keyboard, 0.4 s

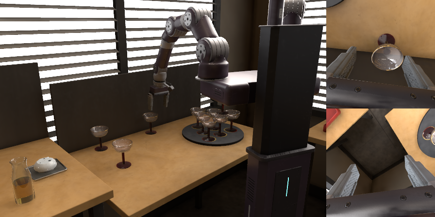R 662 220 1541, 0 100 0, -97 0 -25, 94. L -39 428 1508, -9 99 12, -81 0 -59, 94. Base. Camera 597, -1 28 96, 100 2 0

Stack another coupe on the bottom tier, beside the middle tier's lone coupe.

L> a24 f15 i1 q3
